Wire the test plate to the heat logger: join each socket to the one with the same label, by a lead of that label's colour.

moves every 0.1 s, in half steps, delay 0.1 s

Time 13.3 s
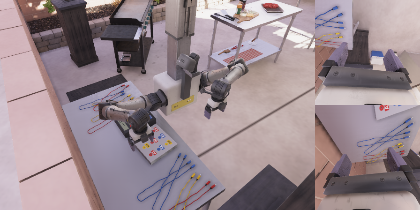C543 R481717407500600500585500553094e431708460 L580714456500600500585500553094e625684522

hold
R500498500 L500498500
R500494500e500494500 L500494500e500494500
R500488500e500486500 L500486500e500486500
R500480500e500480500 L500480500e500478500
R500474500e500474500 L500474500e500474500
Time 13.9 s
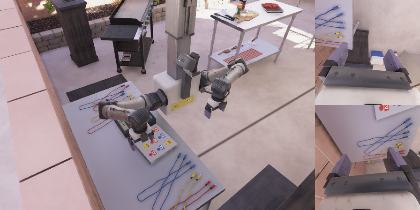C543 R481716407500600500585500553094e431707460 L581712456500600500585500553094e625682522

R500468500e500468500 L500468500e500468500
R500462500e500462500 L500464500e500464500
R500458500e502458500 L500458500e498460500
R500452500e504456500 L500452500e496460500
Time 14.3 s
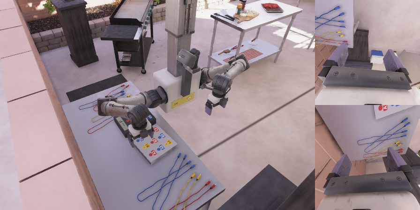C543 R481709407500600500585500553094e431700460 L580705456500600500585500553094e625675522

R500454500e504458498 L500454500e498460500
R500458500e502460498 L500458500e500460498
R500462500e500460500 L500462500e500460498
R500462500e500462500 L500464500e500460500
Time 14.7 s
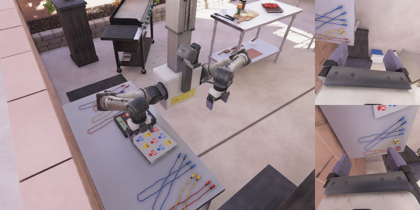C543 R481697407500600500585500553094e432688460 L580694456500600500585500553094e624664522

R500462500e500462500 L500462500e500460500
R500460500e500460500 L500460500e500460500
R500458500e500458500 L500458500e500460500
R500460500e500460500 L500460500e500460500
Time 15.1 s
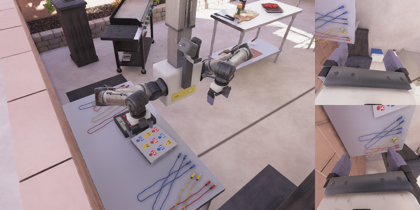C543 R481690407500600500585500553094e432682460 L580687456500600500585500553094e624658522

R500460500e500460500 L500460500e500460500
R500462500e500460500 L500462500e500460500
R500462500e500462500 L500462500e502462500
R500464500e500462500 L500462500e502462500
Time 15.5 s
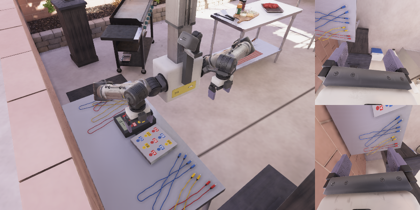C543 R481680407500600500585500553094e432671460 L580677456500600500585500553094e624646522

R500464500e500462500 L500462500e500462500
R500462500e500462500 L500462500e500462500
R500460500e500462500 L500462500e500460500
R500460500e500460500 L500462500e500460500
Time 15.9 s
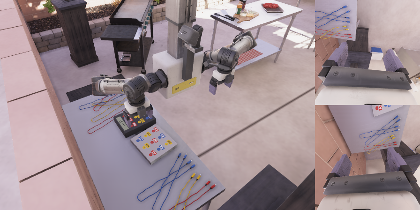C543 R481671407500600500585500553094e432662460 L580668456500600500585500553094e624638522

R500462500e500462500 L500462500e500460500
R500462500e500462500 L500462500e500462500
R500462500e500462500 L500460500e500462500
R500462500e500462500 L500460500e500462500
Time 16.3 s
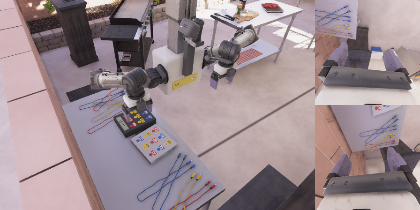C543 R481663407500600500585500553094e432654460 L580659456500600500585500553094e624629522

R500462500e500462500 L500462500e500462500
R500462500e500462500 L500464500e500462500
R500462500e500462500 L500462500e500462500
R500462500e500462500 L500462500e502462500
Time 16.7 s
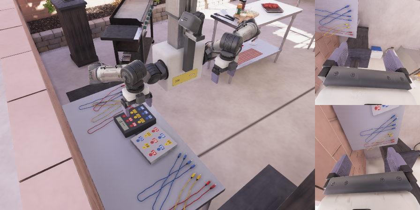C543 R481655407500600500585500553094e432647460 L580652456500600500585500553094e624623522

R500460500e500460500 L500460500e500460500
R500458500e500458500 L500458500e500460500
R500458500e500458500 L500458500e500460500
R500462500e500462500 L500462500e500460500
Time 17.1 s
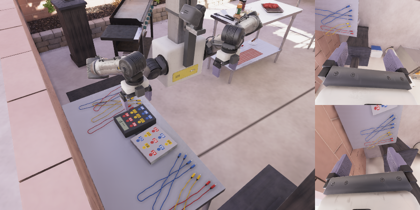C543 R481645407500600500585500553094e432636460 L580642456500600500585500553094e624612522

R500462500e500462500 L500462500e500460500
R500460500e500460500 L500460500e500460500
R500460500e500460500 L500460500e500460500
R500462500e500460500 L500462500e500460500
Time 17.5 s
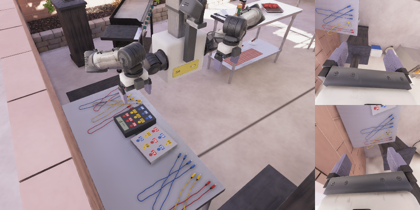C543 R481638407500600500585500553094e432629460 L580634456500600500585500553094e624605522

R500462500e500460500 L500462500e500460500
R500460500e500460500 L500460500e500460500
R500458500e500460500 L500458500e500460500
R500460500e500460500 L500458500e500460500
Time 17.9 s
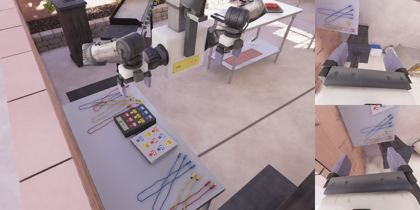C543 R481629407500600500585500553094e432621460 L580626456500600500585500553094e624596522

R500462500e500462500 L500462500e502460500
R500466500e498464500 L500468500e504462500
R500474500e496468500 L502474500e504464500
R500480500e498476500 L500480500e502474500
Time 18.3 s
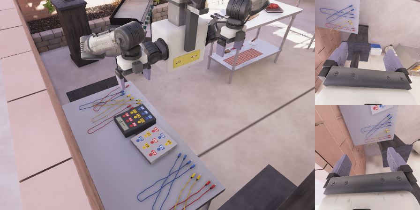C543 R481620407500600500585500553094e431612460 L580617456500600500585500553094e625588522

R500486500e500486500 L500486500e500486500
Le500494500
L500496500
hold
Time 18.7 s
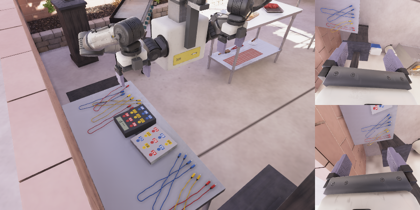C543 R481617407500600500585500553094e431609460 L581614456500600500585500553094e625584522

hold
R500496500
R500488500e500488500 L500488500e500490500
R500472500e500472500 L500472500e500472500
R500458500e500460500 L500458498e498460500
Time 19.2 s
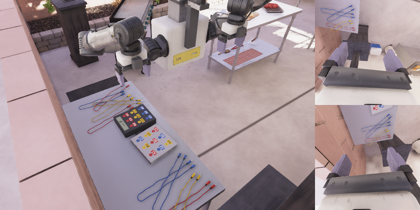C543 R481616407500600500585500553094e431608460 L581613456500600500585500553094e625583522

R500450500e504454500 L500450498e496456500
R500452500e504454500 L500450500e498458500
R500456500e502458500 L500456502e500460500
R500460500e500460500 L500462500e500462500
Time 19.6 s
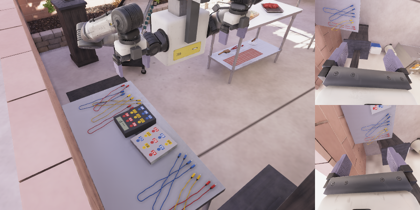C543 R481605407500600500585500553094e432596460 L580601456500600500585500553094e624572522

R500466500e498464500 L500468500e502462500
R500480500e496474498 L500480500e504468500
hold
R500500500
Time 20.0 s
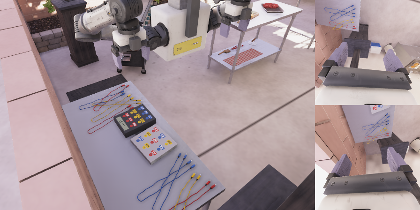C543 R481599407500600500585500553094e431590460 L580596456500600500585500553094e625565522

hold
hold
hold
R504518512504500502460 L506516514502500502460
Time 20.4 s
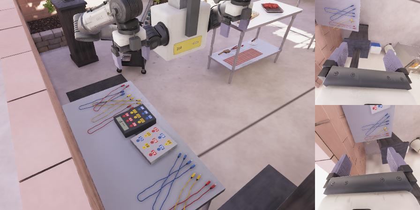C543 R481599407500600500585500553094e431590460 L581596456500600500585500553094e625565522

R508538528506500504460 L514536532506498504460
R510558542510500506460 L523556546510496508460
R511570552514500508500e478532504 L527568556512496510500
R513580558516500508500 L529576564514496510460
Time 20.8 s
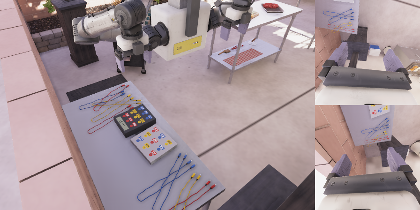C543 R483609414496600506585500553093e427597460 L584606463496600505584501554085e637569527

R515582560516500508460 L529578566514496510463e568528533
R515584560516500508465e484552492 L531582566514496512500e566532535
R513584560516502508500e488556490 L531580566514496512500
R513584562516502510500e492558488 L531580566514496510500
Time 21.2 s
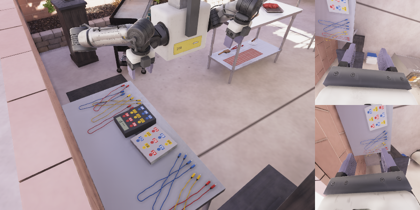C543 R486628428489598517585500552057e423608459 L591623478487598515582502557049e652576534

R515584562516500510500e494550490 L531580566512496510500
R515584560516500508500e496538494 L531578566512496512500
R515582560516500508500e500528494 L531580566514496512500
R515582560516500508500e502526492 L531580564514496510500
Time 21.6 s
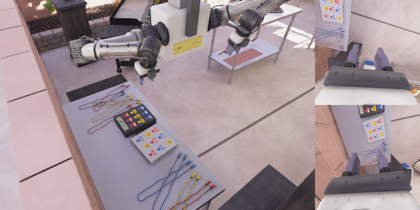C543 R489647441482594529585500552044e422617457 L598641493478595523580504560044e664587542

R515582560516500508500e504522490 L531578564514496510500
R515584560518500508500e508518486 L531578566514496510500
R515582560516502508500e514516482 L533580566514496510500
R515582560516502508500e518516478 L533580566514496510500
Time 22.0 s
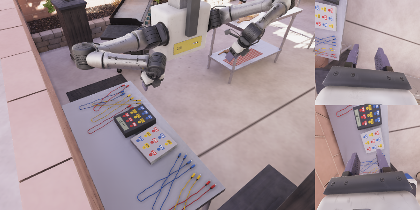C543 R492663453477589539585500552044e424620455 L604657506471590531578504562044e672596549

R515582560516500508500e524520472 L531580566512498510500
R515582560516500508500e536524466 L531580564512496510500
R515582560516500510500e542526460 L531580566514496512500
R515584560514500508500e546532461 L531580566514496512500
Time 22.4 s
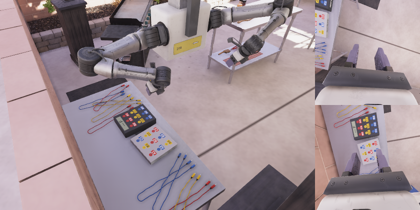C543 R495681467471582549586500552044e430625449 L611675521462584539576504565044e680609560

R515584560514500508500e548542465 L531578564512496510500e519572562
R515582560516502508500e552550465 L531578564512496508500e515578566
R515580560516502508500 L533578566514496510500e509574566
R515582558516500508500 L533580566514496510500
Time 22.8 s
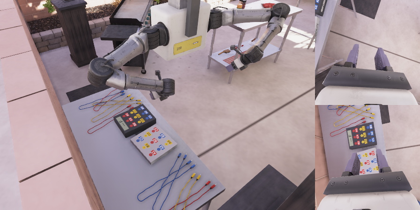C543 R499700481465573559586500551044e441634440 L617693535454576545573504568044e685625573

R515582560516500508500e560568475 L531580566512496510500e497560564
R515582560514502508500e556584489 L531578564512496510500e493554560
R515582560514500508500 L531580566512496510500e493544548
R517582558514500508500 L533578564512498510500e492542540
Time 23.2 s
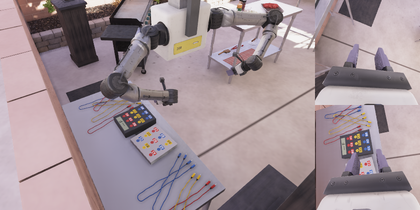C543 R502721496460562568586500551044e459654434 L625713552445566552570503571044e684640590

R517580558514502508500 L533578564514498510500e492540532
R513578556514502508500 L531578564514496510500
R513572552514500508500 L529578564512496510500
R511558544512500506500 L531576562512496508500e490540514
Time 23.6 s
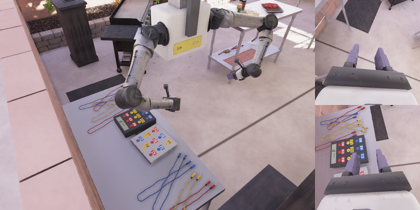C543 R506738508456551574586500551044e472671437 L632730566438555556568502573044e682648595

R510542532508500504500 L529570558512496508500
R504524516 L521558548508498508500
L518544532506498504500
L510524516
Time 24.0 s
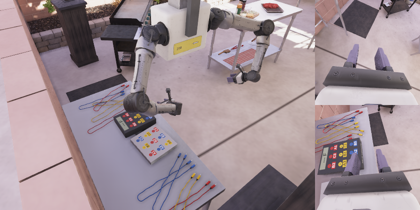C543 R508746515455545577586500551044e476677439 L638744578434546559566501575044e681656595

L502506506500500500500
hold
hold
L500500498
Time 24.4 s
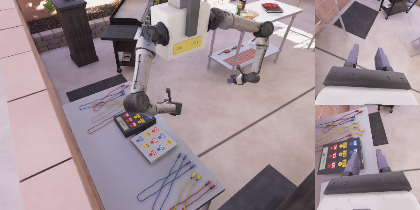C543 R507746514455546577586500551044e476677439 L639746580433546559566500575044e680656595

B500499496
B500498489
B500496481
B500494474
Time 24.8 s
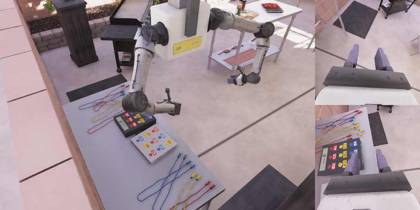C543 R505746515457546578588500548044e471677440 L639746576435546561568500573044e681656590

B500492467
B501490460
B501488453
B501487447
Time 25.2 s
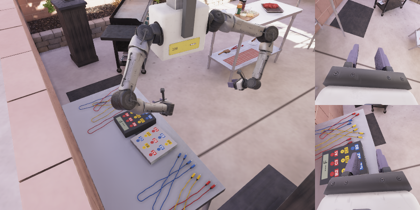C543 R498746516465546582592500539044e460677444 L637746563442546567575500566044e681656577

B502486441
B503484436
B505482432
B506481428
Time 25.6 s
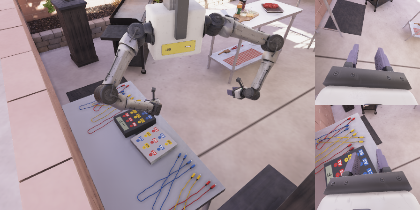C543 R486746520481546587598500521044e435677456 L631746540455546577586500551044e676656547

B507480425
B508480422
B510480419
B512480418
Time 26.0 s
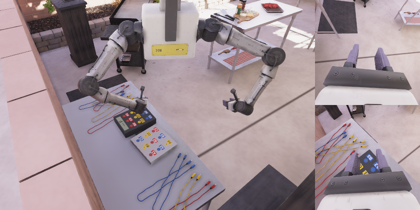C543 R469746526505546589600500495044e401677481 L614746507477546586597500526044e658656497

B513480418
B514481418
B515483420
B516484421
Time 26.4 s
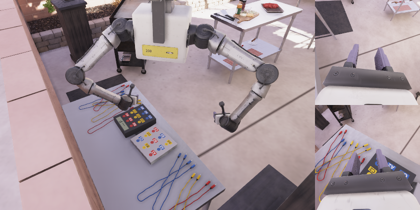C543 R457746533524546586596500473044e384677500 L595746482496546589600500504044e639656468

B516486423
B516488426
B515489430
B514490435
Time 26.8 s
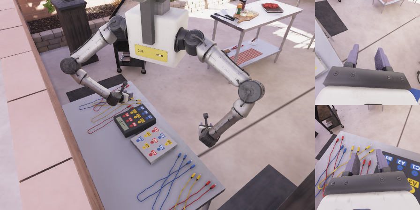C543 R448746541545546576586500449044e367677532 L568746456519546587598500478044e602656428

B514493440
B513495445
B511495451
B509496457
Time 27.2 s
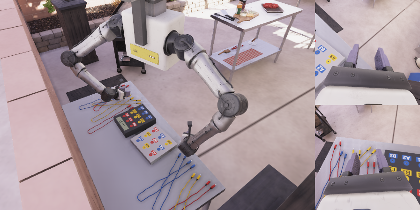C543 R444746546558546567576500435044e363677552 L548746443534546582592500462044e576656408

B508497464
B507498472
B505499479
B503499486
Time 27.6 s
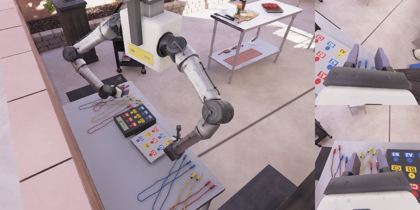C543 R443746549564546562569500428044e362677563 L537746437542546578588500453044e562656400

hold
hold
hold
hold
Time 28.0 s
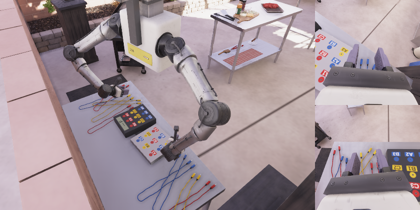C543 R443746550565546561569500427044e362677564 L536746436542546578588500452044e560656399

hold
R500522500 L500522500
R502546502 L498546500
R502570504500502500500 L496572500500502500500
